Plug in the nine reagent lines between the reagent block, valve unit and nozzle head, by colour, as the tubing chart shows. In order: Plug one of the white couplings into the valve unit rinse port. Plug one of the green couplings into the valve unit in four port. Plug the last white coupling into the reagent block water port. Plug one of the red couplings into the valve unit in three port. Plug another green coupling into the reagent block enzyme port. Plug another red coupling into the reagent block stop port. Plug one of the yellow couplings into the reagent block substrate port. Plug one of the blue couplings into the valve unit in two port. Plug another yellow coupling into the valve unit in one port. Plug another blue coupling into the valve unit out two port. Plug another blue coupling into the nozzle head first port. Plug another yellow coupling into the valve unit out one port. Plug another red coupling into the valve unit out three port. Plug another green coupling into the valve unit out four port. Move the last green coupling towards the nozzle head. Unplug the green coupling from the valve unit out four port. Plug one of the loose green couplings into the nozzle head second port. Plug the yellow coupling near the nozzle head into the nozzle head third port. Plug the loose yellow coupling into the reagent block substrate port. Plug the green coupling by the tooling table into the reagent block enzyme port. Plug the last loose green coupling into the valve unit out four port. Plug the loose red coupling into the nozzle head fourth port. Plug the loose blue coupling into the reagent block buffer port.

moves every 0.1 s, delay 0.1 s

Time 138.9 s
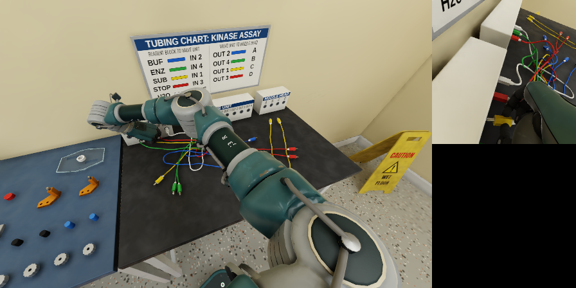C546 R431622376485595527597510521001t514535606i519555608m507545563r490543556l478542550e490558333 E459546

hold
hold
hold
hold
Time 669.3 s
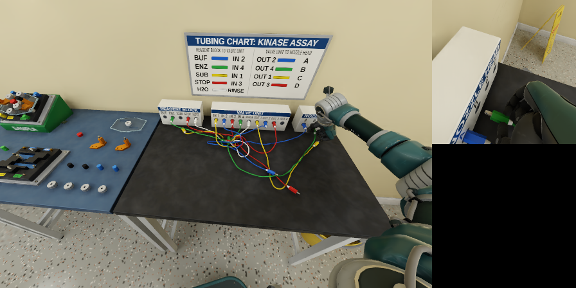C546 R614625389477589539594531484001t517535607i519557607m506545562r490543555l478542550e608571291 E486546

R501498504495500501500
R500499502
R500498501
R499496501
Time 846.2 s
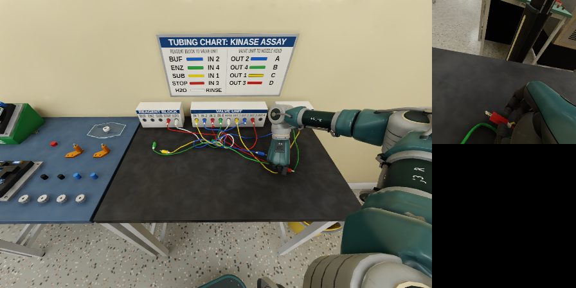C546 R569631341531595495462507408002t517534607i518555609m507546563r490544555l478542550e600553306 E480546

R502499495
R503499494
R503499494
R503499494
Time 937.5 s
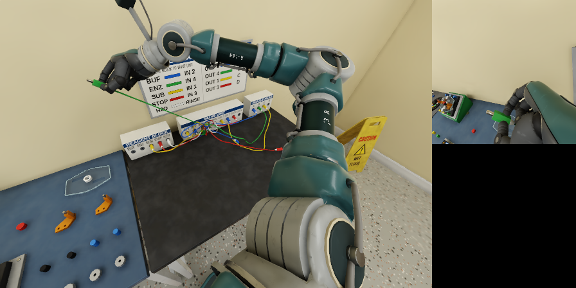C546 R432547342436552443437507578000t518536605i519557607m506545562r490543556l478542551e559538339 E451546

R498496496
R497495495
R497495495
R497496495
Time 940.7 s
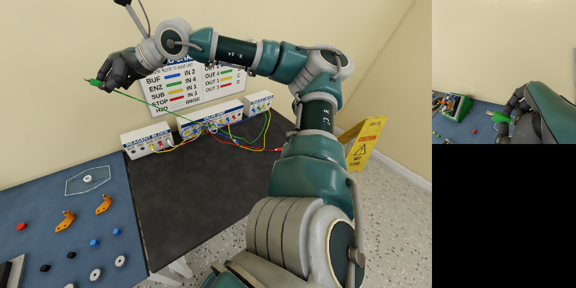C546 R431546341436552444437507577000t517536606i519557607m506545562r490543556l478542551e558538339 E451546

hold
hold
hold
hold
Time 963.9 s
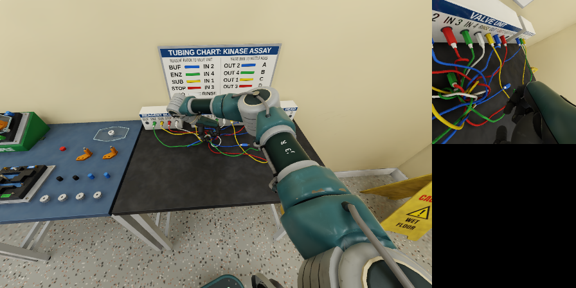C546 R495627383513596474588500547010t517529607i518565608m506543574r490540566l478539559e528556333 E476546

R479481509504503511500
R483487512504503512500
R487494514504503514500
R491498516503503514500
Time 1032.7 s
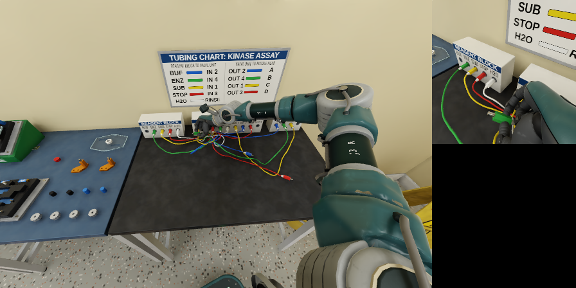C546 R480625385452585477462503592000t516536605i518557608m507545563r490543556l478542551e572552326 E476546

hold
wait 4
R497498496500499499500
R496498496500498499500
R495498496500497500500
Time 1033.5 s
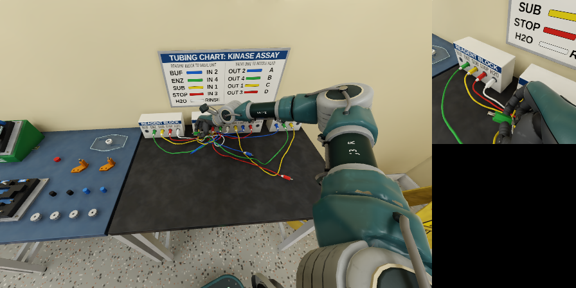C546 R480625385453585477461503592000t516536605i518557608m507545563r490543556l478542551e572552326 E476546

R495498496500497500500
hold
hold
hold
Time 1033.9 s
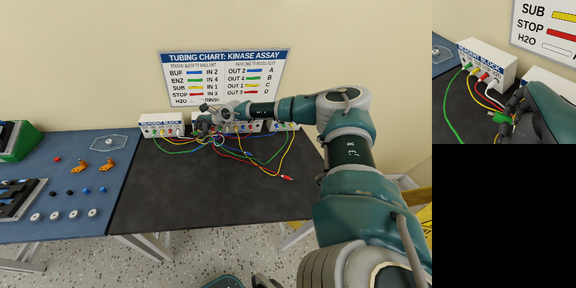C546 R479625385453585476458503591000t516536605i518557608m507545563r490543556l478542551e572553326 E476546

R497499496t504519489
hold
hold
hold
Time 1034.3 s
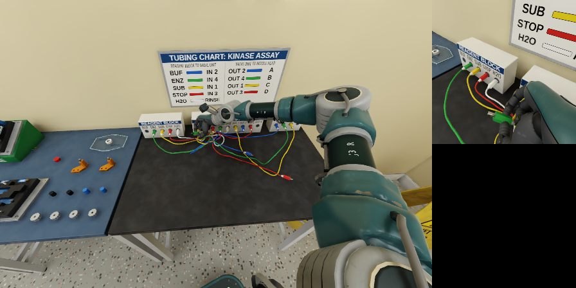C546 R479625385453585476458503591000t516536605i518557608m507545563r490543556l478542551e572553326 E476546

hold
hold
hold
hold
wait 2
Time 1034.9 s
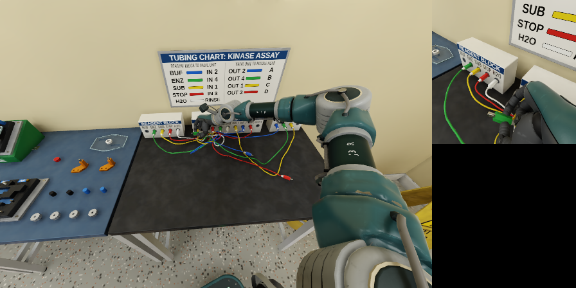C546 R479625385453585476458503591000t516536605i518557608m507545563r490543556l478542551e572553326 E476546

hold
hold
R497499496
R496498496500501500500
hold
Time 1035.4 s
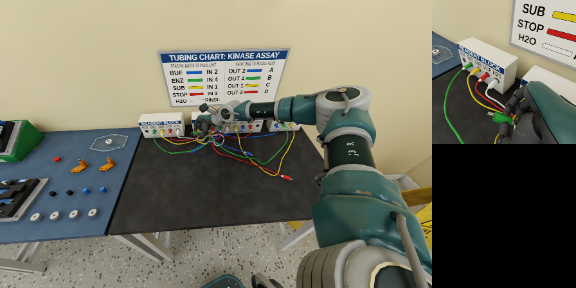C546 R479625385453585476459503591000t516536605i518557608m507545563r490543556l478542551e572553326 E476546

R496498495500501499500
R496498495
hold
hold
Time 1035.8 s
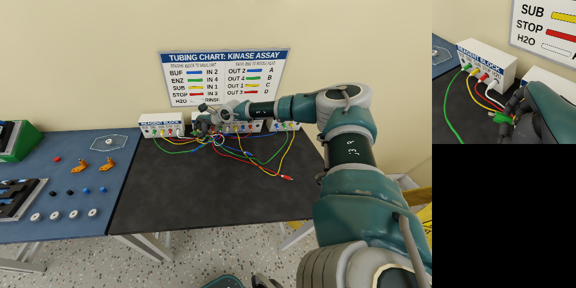C546 R479624385453585477460503592000t515536605i518557608m507545563r490543556l478542551e572552327 E476546

hold
hold
hold
hold
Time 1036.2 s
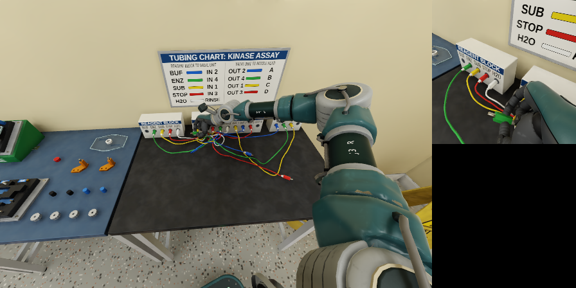C546 R479624385453585477460503592000t515536605i518557608m507545563r490543556l478542551e572552327 E476546

hold
hold
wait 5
R497499496500500500500
R497499496499500501500
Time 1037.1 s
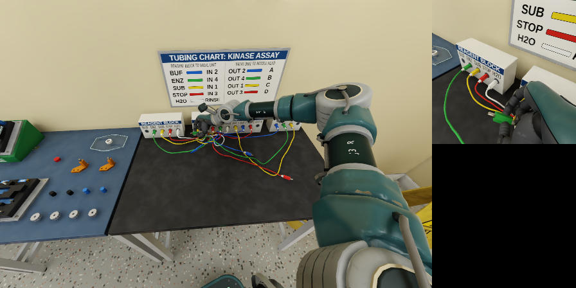C546 R479624385452585477460503592000t515536605i518557608m507545563r490543556l478542551e572552327 E476546

R497499496499499502500
R497499497499499503500
R497499497499499503500
hold
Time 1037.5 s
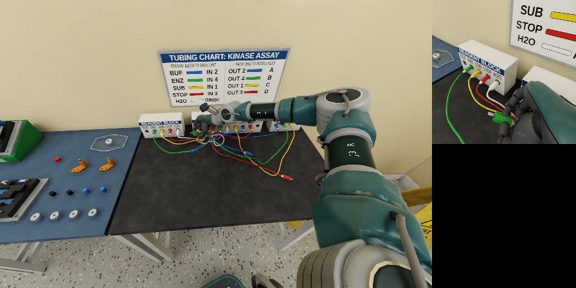C546 R478624385449582475460503591000t515536605i518557608m507545563r490543556l478542551e573555326 E476546

hold
hold
hold
hold
hold
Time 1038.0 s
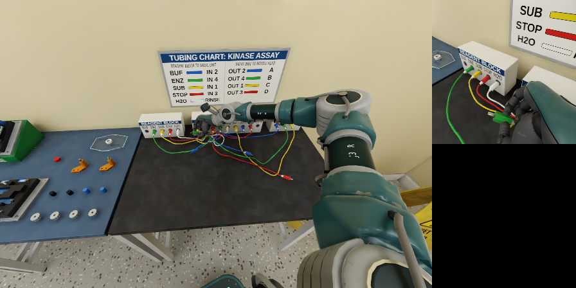C546 R478624385449582475459503591000t516536605i518557608m507545563r490543556l478542551e573555326 E476546

hold
hold
hold
hold
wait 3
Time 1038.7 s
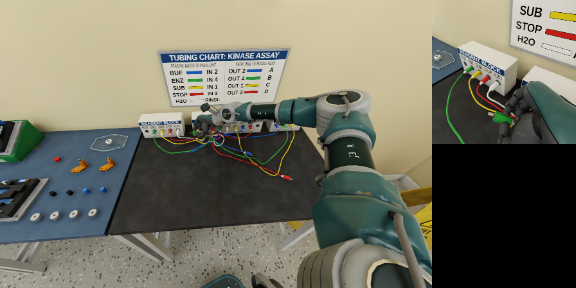C546 R478624385449582475459503591000t516536605i518557608m507545563r490543556l478542551e573555326 E476546

hold
R497498496499500500500
R496498495
R495498495499500501500
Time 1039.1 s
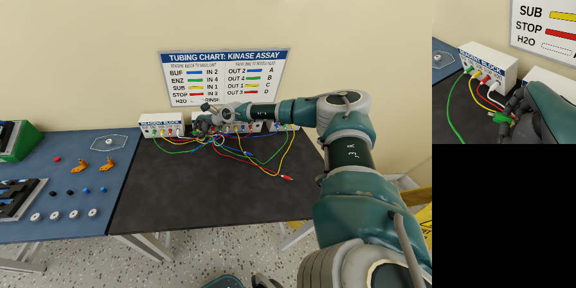C546 R478624385448582474460503591000t516536605i518557608m507545563r490543556l478542551e573555326 E476546

hold
R496498496
hold
hold
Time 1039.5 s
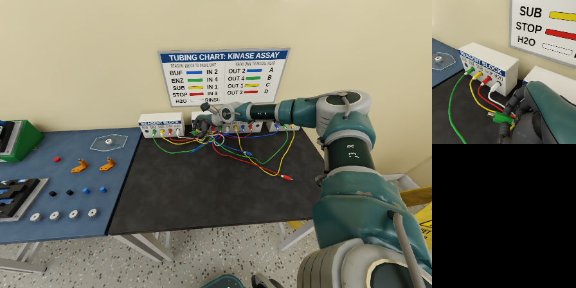C546 R478624385447581474460503592000t515536605i518557608m507545563r490543556l478542551e573555326 E476546

hold
hold
hold
hold
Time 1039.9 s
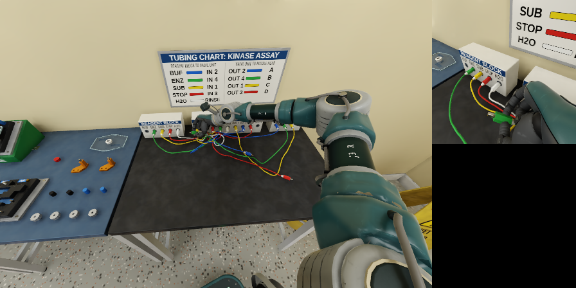C546 R478624385447581474460503591000t515536605i518557608m507545563r490543556l478542551e573555326 E476546

hold
hold
hold
hold
hold
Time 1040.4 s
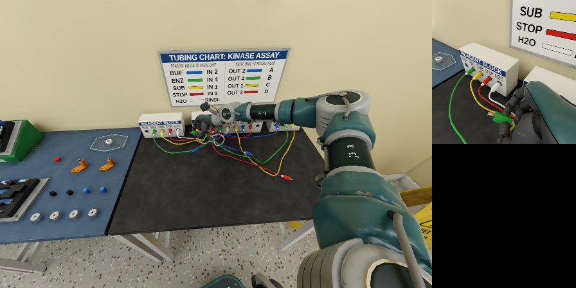C546 R478624385447581474460503591000t515536605i518557608m507545563r490543556l478542551e573555326 E476546

hold
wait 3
R497499496500501499500
R496498496500502499500
R496498496500503499500e496489501
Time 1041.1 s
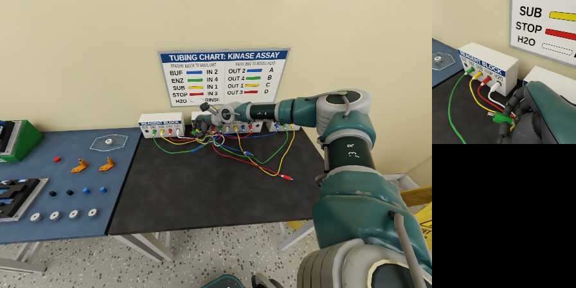C546 R477624385447581475461503592000t515536605i518557608m507545563r490543556l478542551e573554326 E476546

R496498496500503499500e495491502
R496498496e497495501
Re498501501
hold
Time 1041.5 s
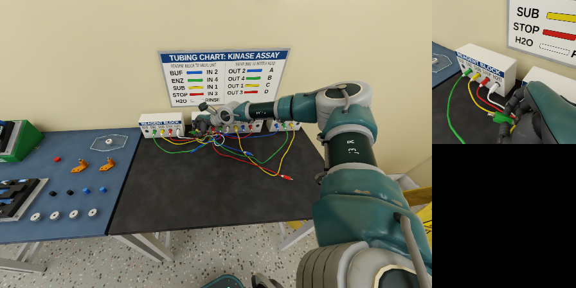C546 R477623385447581477464503593000t515536605i518557608m507545563r490543556l478542551e572551327 E476546

hold
hold
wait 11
R497499496500499500500
R497499496500497500500
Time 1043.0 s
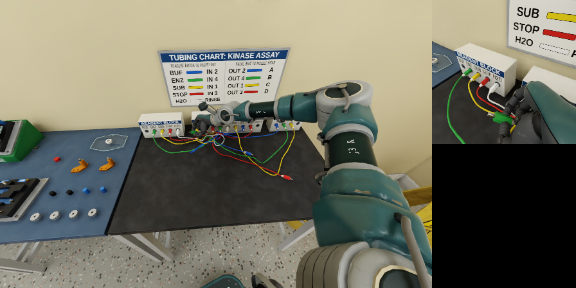C546 R477623385447581477464503593000t515536604i518557608m507545563r490543556l478542551e572551327 E476546

R497499496500496500500
R496498496500496501500
hold
hold
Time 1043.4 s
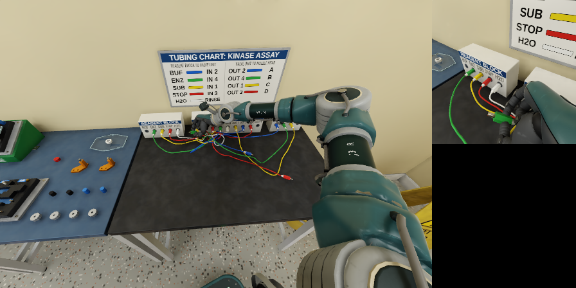C546 R477623384447581474460503591000t515536604i518557608m507545563r490543556l478542551e573554326 E476546

hold
hold
hold
hold
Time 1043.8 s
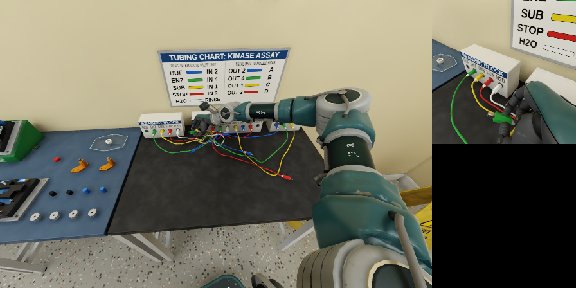C546 R477623384447580474460502591000t516536605i518557608m507545563r490543556l478542551e573554326 E476546

hold
hold
hold
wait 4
Rt505519491i505479484
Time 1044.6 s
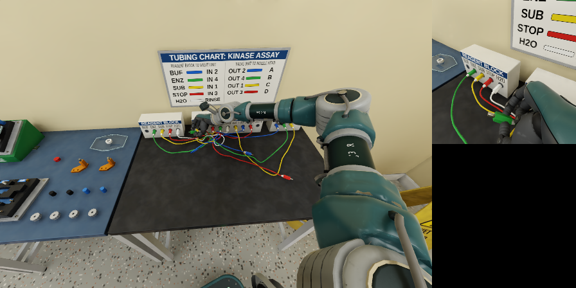C546 R477623384447580474460502591000t516536604i518557608m507545563r490543556l478542551e573554326 E476546

hold
hold
R497499496500500498500
R496498496500500497500
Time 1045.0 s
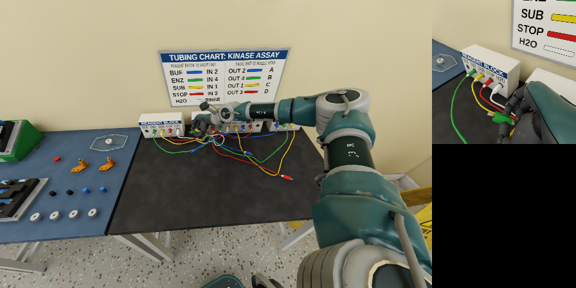C546 R476623384447581474460503591000t516536605i518557608m507545563r490543556l478542551e572554326 E476546

R495498495501500497500
R496498495501500497500
hold
hold
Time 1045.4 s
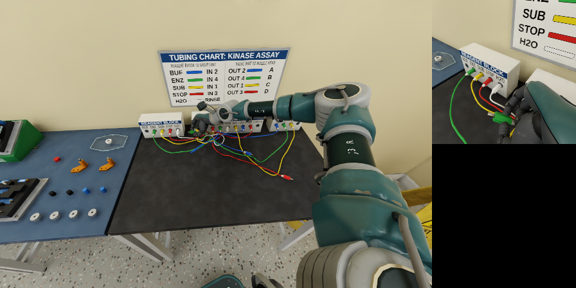C546 R476622384449583475460503592000t516536605i518557608m507545563r490543556l478542551e571551327 E476546

R497499496500500499500
hold
hold
hold
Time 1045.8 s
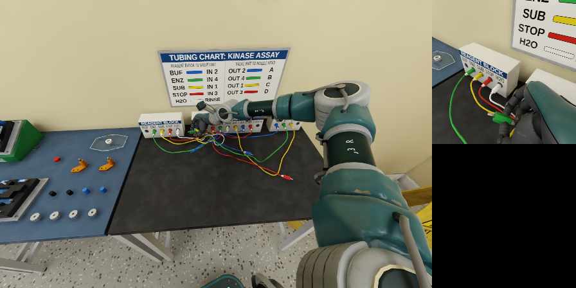C546 R476622384450583476461503592000t516536605i518557608m507545563r490543556l478542551e571551327 E476546

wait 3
R496499495500498500500
R496498495499497501500
R496498496499496501500
R496498496
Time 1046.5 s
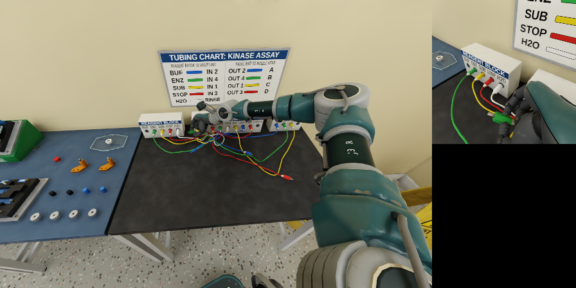C546 R476622384449582474458503591000t516536605i518557608m507545563r490543556l478542551e571554327 E476546

R496499496500498500500
Rt505520489
hold
hold
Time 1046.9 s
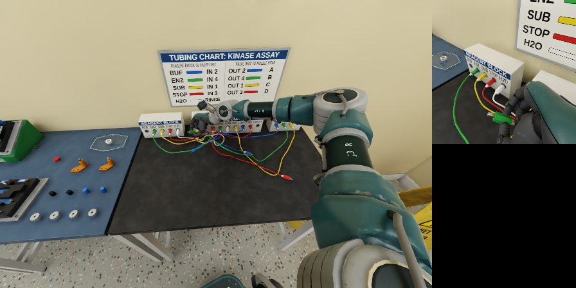C546 R475622384449582473456503590000t516536605i518557608m507545563r490543556l478542551e571555327 E476546

hold
hold
hold
hold
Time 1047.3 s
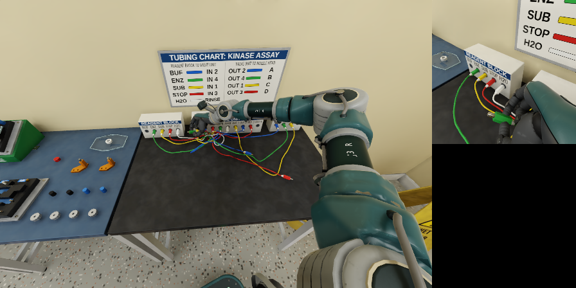C546 R475622384449582473456503590000t516536605i518557608m507545563r490543556l478542551e571555327 E476546

hold
hold
hold
hold
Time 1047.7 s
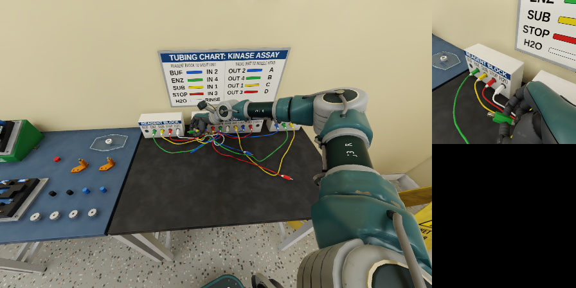C546 R475622384449582473456503590000t516536605i518557608m507545563r490543556l478542551e571555327 E476546

hold
hold
hold
hold
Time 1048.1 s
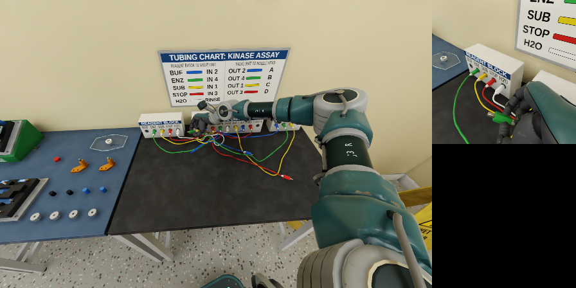C546 R475622384449582473456503590000t516536605i518557608m507545563r490543556l478542551e571555327 E476546

hold
hold
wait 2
R496498495
hold
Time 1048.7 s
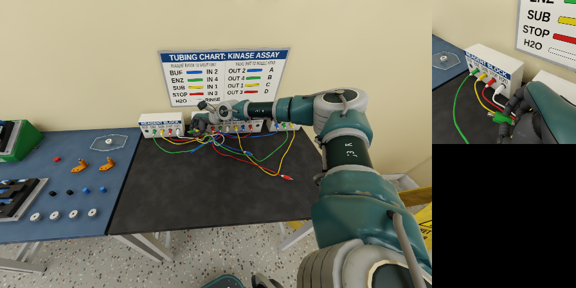C546 R475622384449582473456503590000t516536605i518557608m507545563r490543556l478542551e571554327 E476546

R495498495
R495498495
R494497495
R494497495
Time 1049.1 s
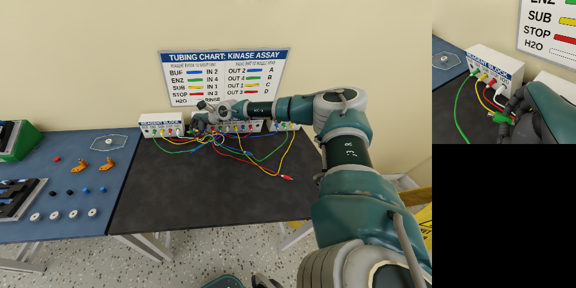C546 R475622384449582473456503590000t516536605i518557608m507545563r490543556l478542551e571554327 E476546

R494497495
R495498495
R495498495
R494497495
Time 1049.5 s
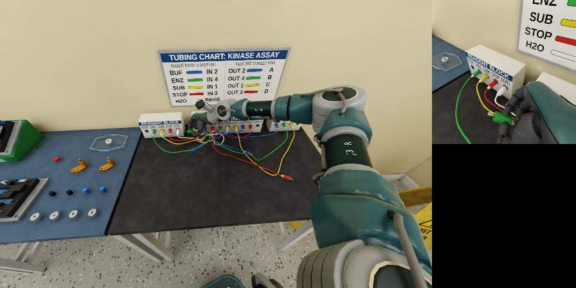C546 R473621383449582473456503590000t516536605i518557608m507545563r490543556l478542551e570553327 E476546

R494497495
R495497494499500500500
R495498494
R495497495
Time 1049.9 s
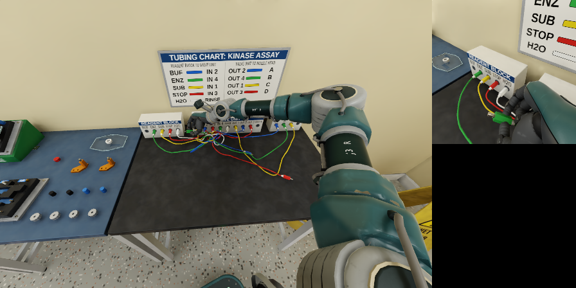C546 R472620383449581472456503590000t516536605i518557608m507545563r490543556l478542551e570553327 E476546

R494497496
R495497495
R495498495
R495498495
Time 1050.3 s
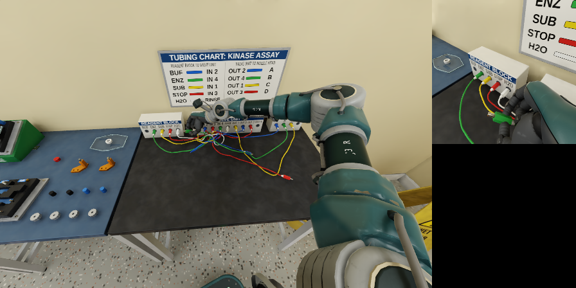C546 R471620383449581472456503590000t516536605i518557608m507545563r490543556l478542551e569552328 E476546

R495498495
R495497495
R495498495
R495498495
